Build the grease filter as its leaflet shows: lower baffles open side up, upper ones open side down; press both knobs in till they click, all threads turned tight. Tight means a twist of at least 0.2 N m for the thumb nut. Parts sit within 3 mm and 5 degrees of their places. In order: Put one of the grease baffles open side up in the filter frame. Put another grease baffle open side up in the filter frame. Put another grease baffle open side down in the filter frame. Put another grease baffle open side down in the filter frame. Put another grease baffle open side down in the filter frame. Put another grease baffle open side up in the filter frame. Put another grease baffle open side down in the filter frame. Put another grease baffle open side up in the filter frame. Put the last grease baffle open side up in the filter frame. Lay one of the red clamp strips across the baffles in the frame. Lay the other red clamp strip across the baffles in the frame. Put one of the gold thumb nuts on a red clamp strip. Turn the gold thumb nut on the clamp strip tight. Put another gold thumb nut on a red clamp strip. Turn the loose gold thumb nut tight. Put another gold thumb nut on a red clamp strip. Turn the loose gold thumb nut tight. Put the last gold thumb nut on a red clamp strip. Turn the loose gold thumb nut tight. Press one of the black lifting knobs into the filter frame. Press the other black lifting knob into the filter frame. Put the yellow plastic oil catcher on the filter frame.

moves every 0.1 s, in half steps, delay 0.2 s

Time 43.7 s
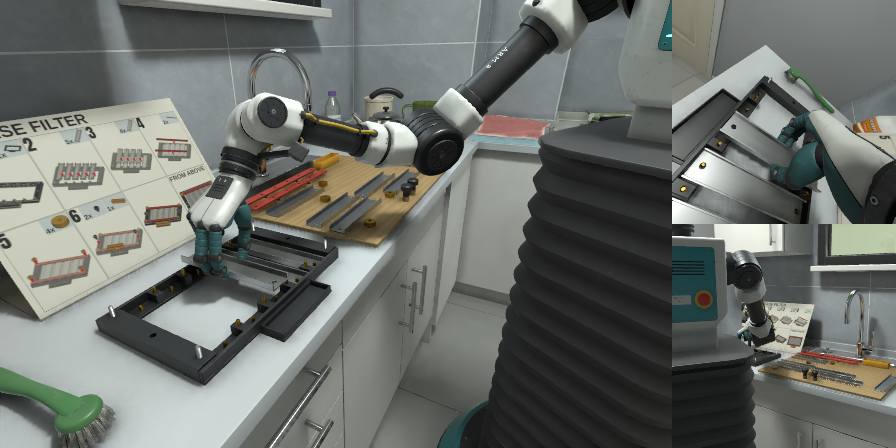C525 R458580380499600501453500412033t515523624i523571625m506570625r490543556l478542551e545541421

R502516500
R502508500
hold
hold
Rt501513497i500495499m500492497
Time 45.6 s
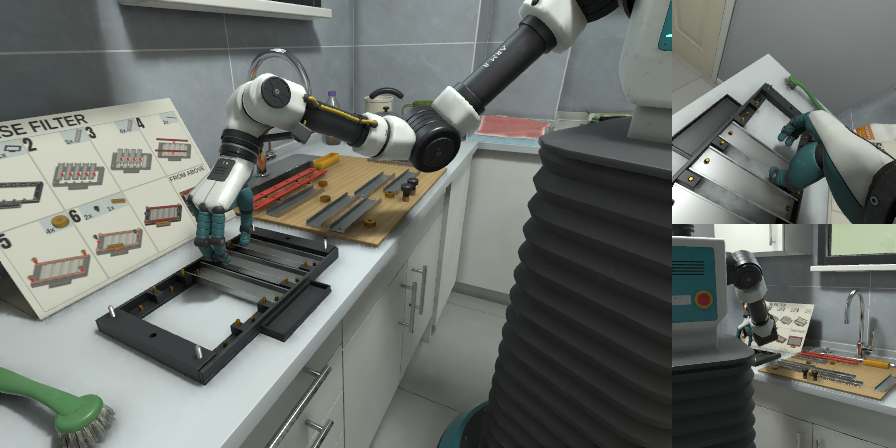C525 R460571382498600501459500409042t515518624i524575625m506575625r490541560l478539555e543540425

R536496547498458498500r500500502l500500502
R538496548498458498500
R538496548498458498500
R536498545500460498500
R527496536500468500500
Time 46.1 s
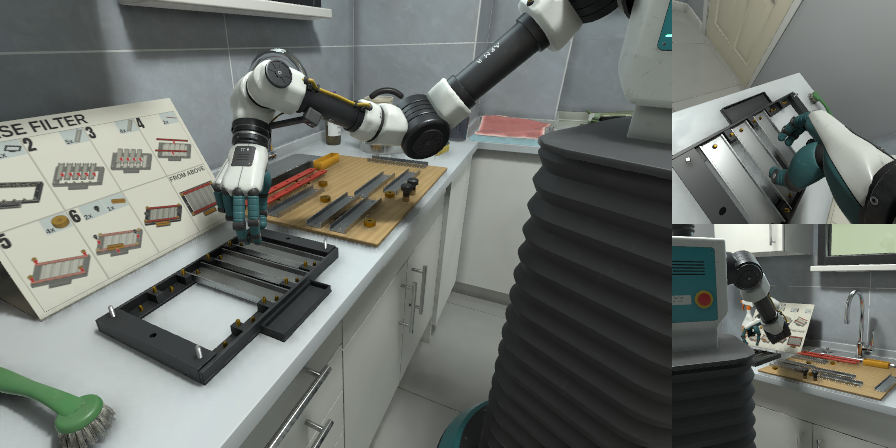C525 R468570394499600500492500400042t515518624i524575625m506575625r490540566l479539559e543537438

R521496527500476500500
R512496514500486498500
R507496505500494498500
hold
hold
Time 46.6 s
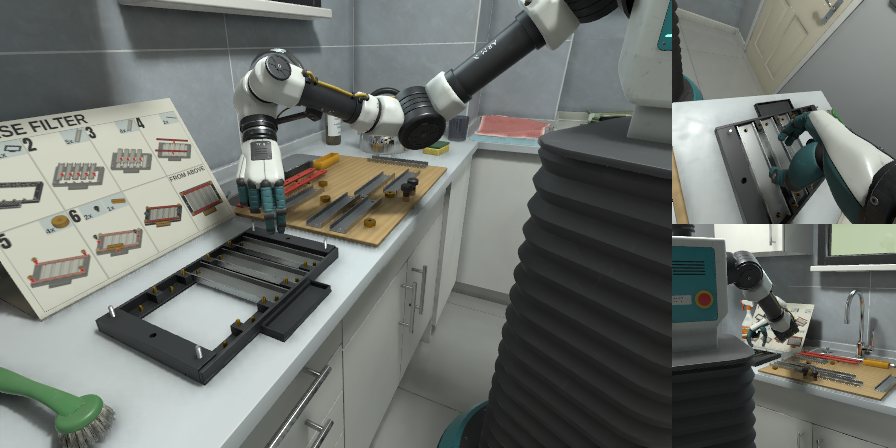C525 R474570402500600500517500401042t515518624i524575625m506575625r490540566l479539560e543534444

hold
B499499498
B496495491
B492490480
B487485469
B483481460
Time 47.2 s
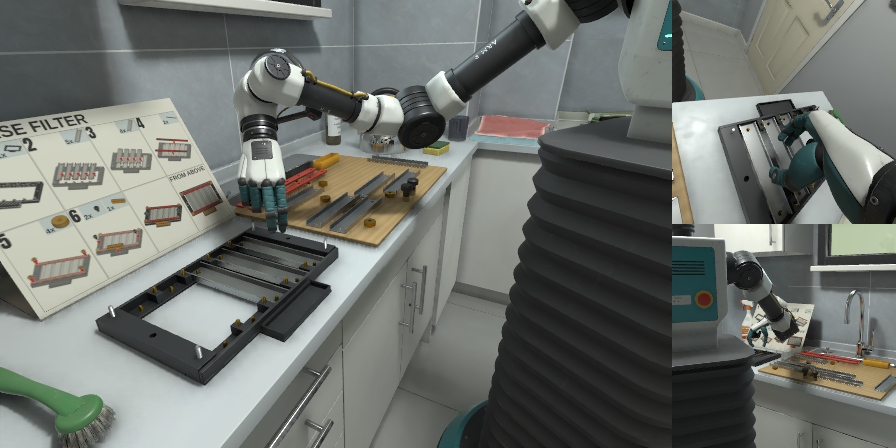C525 R474570404500600500516500401042t515518624i524575625m506575625r490540566l479539560e543534446

B478477451
B475473443
B472471437
B470469431
B469468429
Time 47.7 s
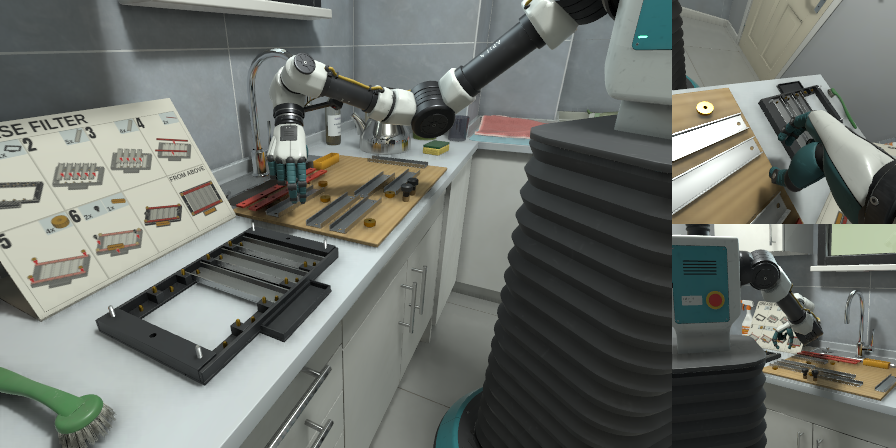C525 R483570441500600500501500400042t515518624i524575625m506575625r490540566l479539560e557534472

B468466428
B468466428
B469468430
B471470434
B474472440
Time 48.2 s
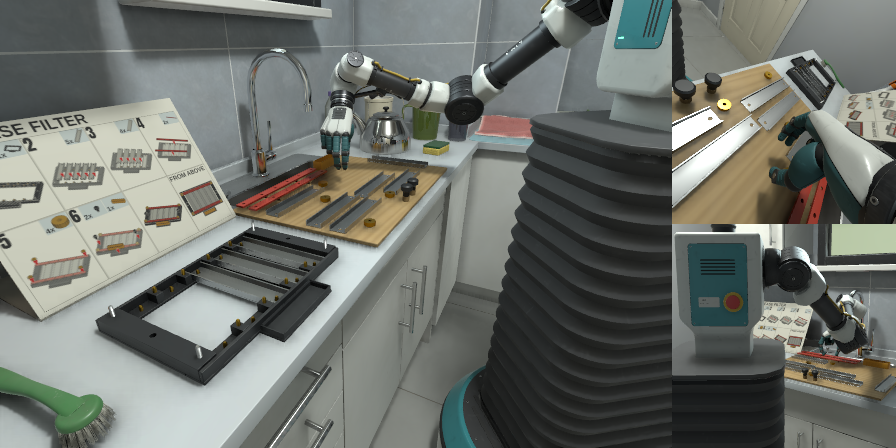C525 R509570498500600500476500403042t515518624i524575625m506575625r490540566l479539560e589534509

R501496494 B477475445
B481479454
B485483464
B489487474
B493492485
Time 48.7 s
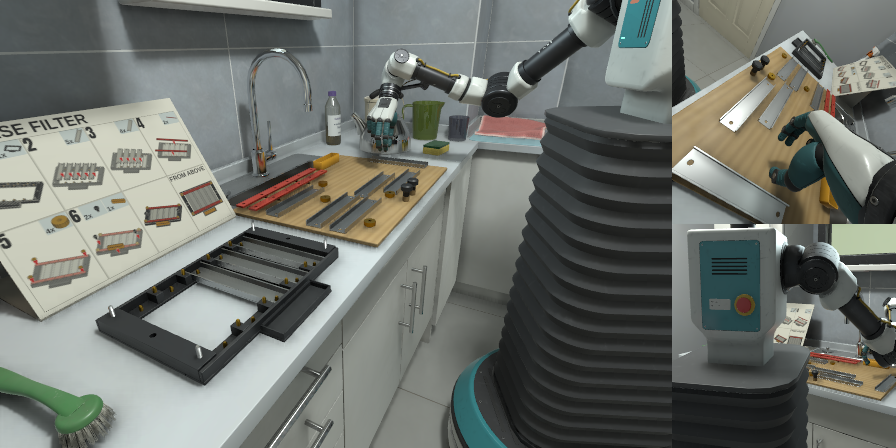C525 R541570538500600500456499410042t515518624i524575625m506575625r490540566l479539560e621534532

hold
hold
hold
hold
hold
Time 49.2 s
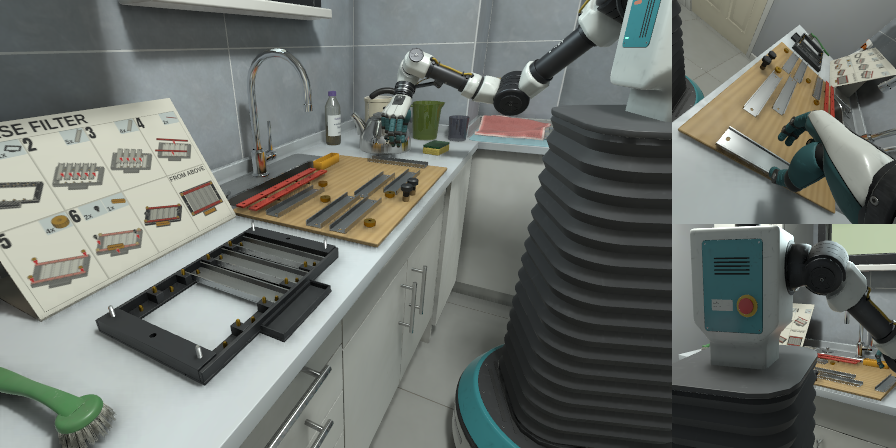C525 R550570547500600500451500413042t515518624i524575625m506575625r490540566l479539560e630534537

hold
hold
hold
hold
R500518498t500499500i500501500m500501500
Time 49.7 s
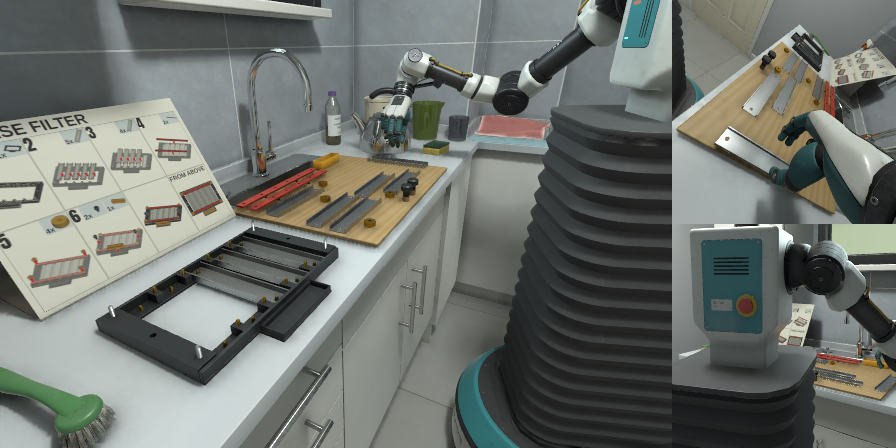C525 R550570547500600500452500413042t515518624i524575625m506575625r490540566l479539560e630534537

R500542500
R500558500m500501500
R498554500
R500544498
R501532496
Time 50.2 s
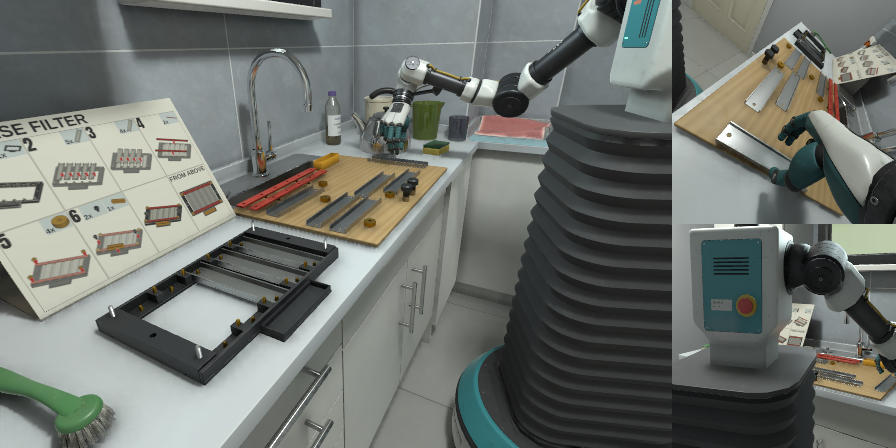C525 R550577547500600500451500413043t515518624i524576625m507576625r490540566l479539560e629536535

R503516496502500500500
hold
hold
hold
Rt500505500i500496500m500495500
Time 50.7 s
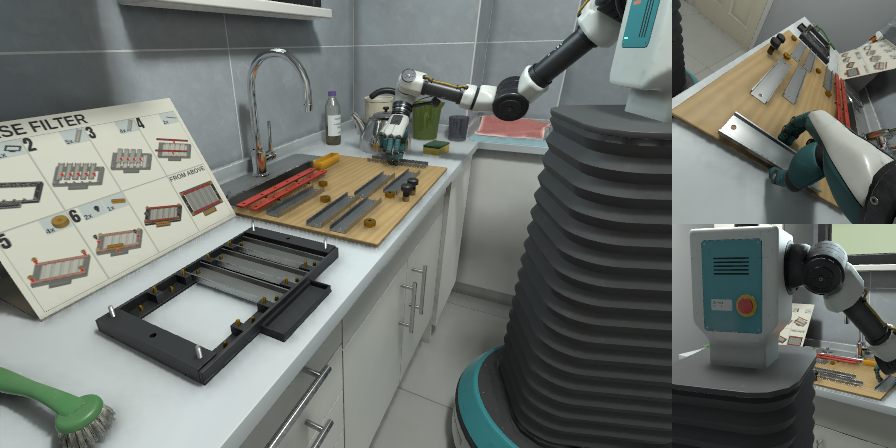C525 R550584547500600500452500413043t515518624i524576625m507576625r490540566l479539560e628538532

hold
Rt500505500i500496500m500495500
Rt500501500i500496500m500495500
Rt500499500i500496500m499500500
Rt500504499i500499500m500498499
Rt501512498i499498500m500496499r500501498l500500498
Rt502519496i499495499m500493498r500500497l501500497
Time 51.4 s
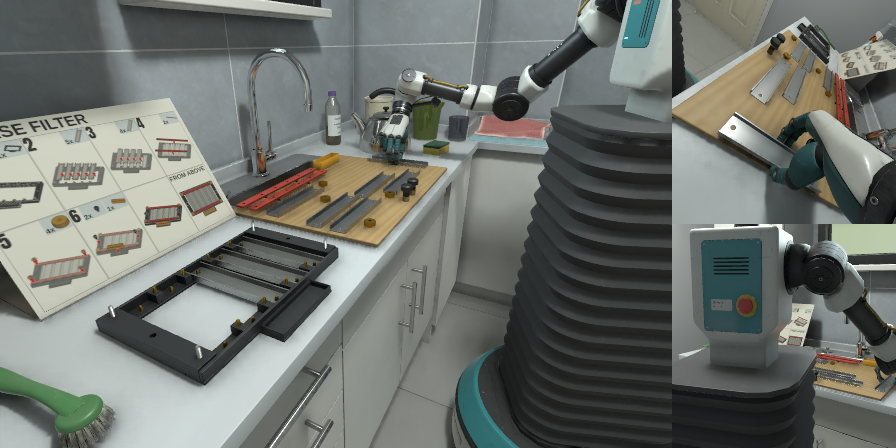C525 R550584547500600500452500413036t515520624i524571625m506571626r490540566l479539560e628538532

Ri499493498m500492497
Rt501517496i499491498m499490497r500500497l501501497
Rr500500497
Rl500500498
Rr499500497l500500498
R502494498
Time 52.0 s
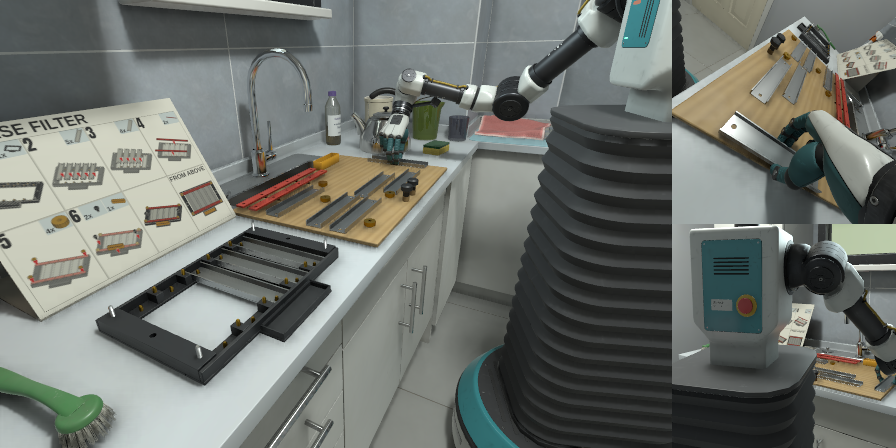C525 R550584547500600500451500413033t515523624i523571625m506571625r491540561l479540556e628538532

R502480498r500501497l500501498
R502460498
R499436496500502500500
R493424491500506500500m500491497r499501499l500501498
R474436480500516500500
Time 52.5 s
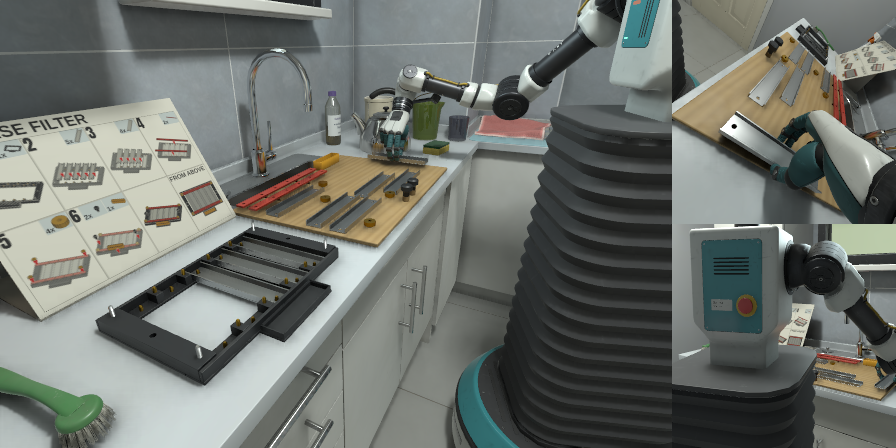C525 R550580547500600500451500413033t515523624i523571625m506570625r490541558l479540553e629537533

R456460466500528500500
R441482456500534500500r500501499
R438490453500536500500
R438496453500536500500
R440496453500538502500
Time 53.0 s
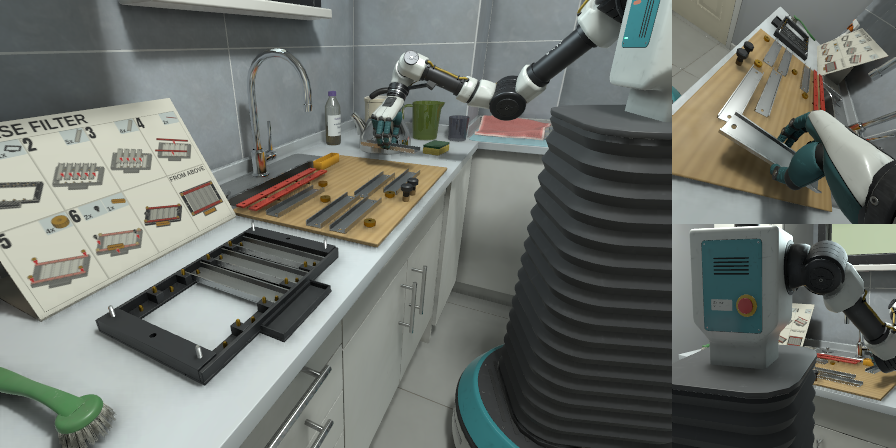C525 R541570541500600500436500423033t515523624i523571625m506570625r490542556l478541551e625537531

R441496456502536502500
R447496458502534500500
R456496466502528500500
R469494476500520500500
R484496486
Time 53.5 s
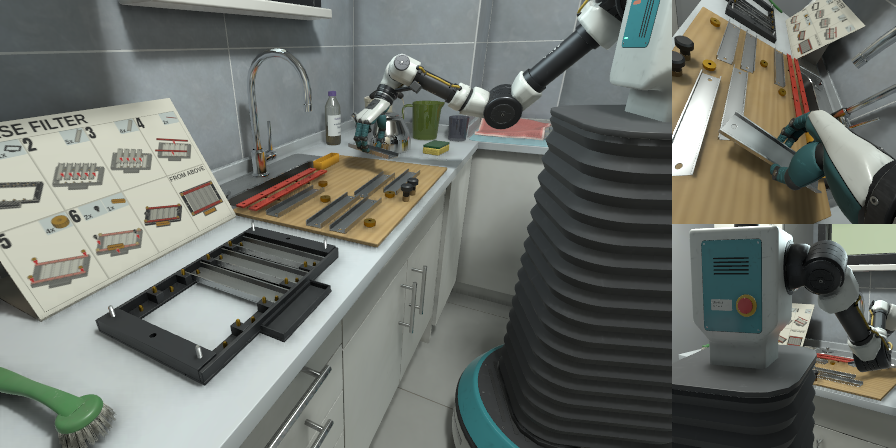C525 R526570531501600500417500445033t515523624i523571625m506570625r490542556l478541551e617541518

hold
R501496496502500502500
hold
Rt500517496i500492498r500501500
hold
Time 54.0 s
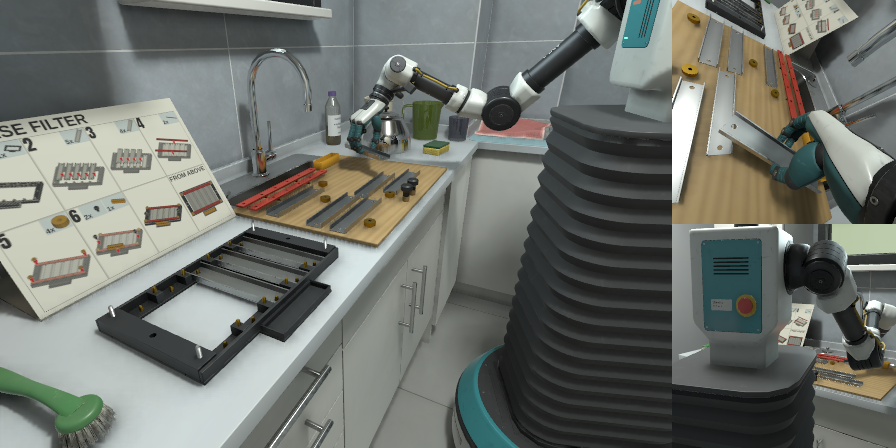C525 R523570529500600500413500450033t515523624i523571625m506570625r490542556l478541551e614541514

B501502502
B506508509
B512516518
B518525528
B524534537
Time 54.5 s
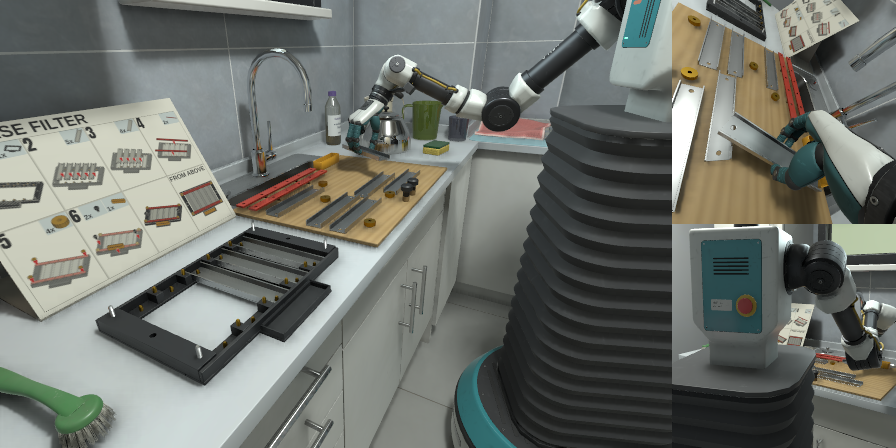C525 R521570526499600500414500449033t514523624i524570625m506570625r490543556l478541551e612541512

B529542545
B533548551
B536553557
R502496500 B537556561
B538558563
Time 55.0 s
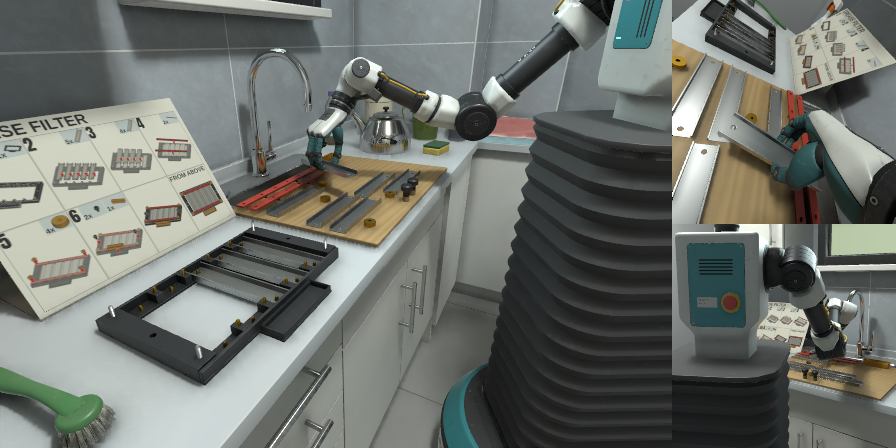C525 R492570484500600500423500436033t514523624i524570625m506571625r490543556l478541551e587541488

B539559564
B539558562
B537555559
B533549554
B530544548
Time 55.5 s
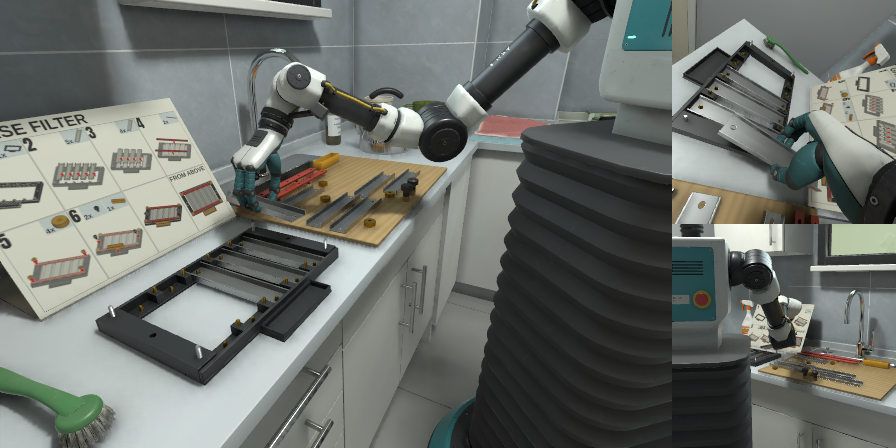C525 R462570418500600500439500421033t514523624i524570625m506571625r490543556l478541551e554541444

B526537541
B520529532
B514521523
B508512513
hold
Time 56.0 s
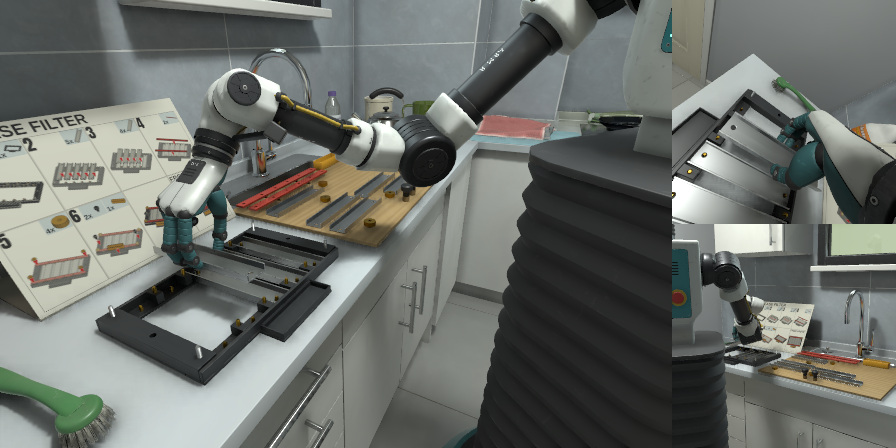C525 R451570371500600500452500412033t514523624i524570625m506571625r490543556l478541551e538541408

hold
hold
hold
hold
Rt502517496
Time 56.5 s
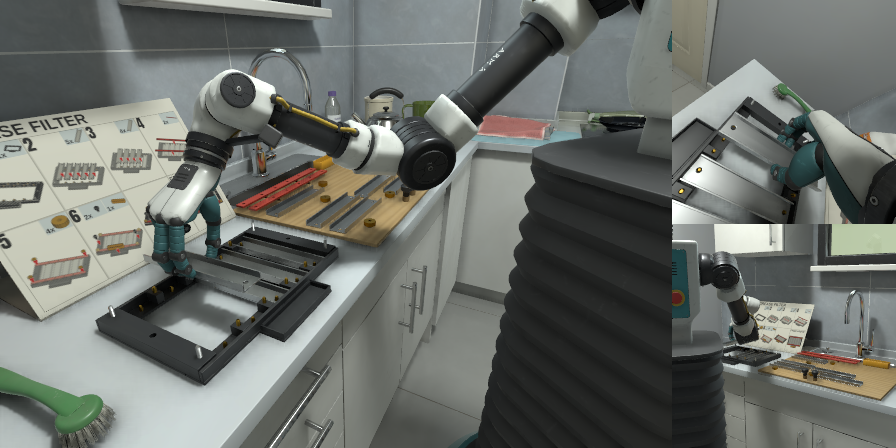C525 R451570368500600500453500412033t514523624i524570625m506571625r490543556l478541551e536541403

hold
hold
hold
hold
hold
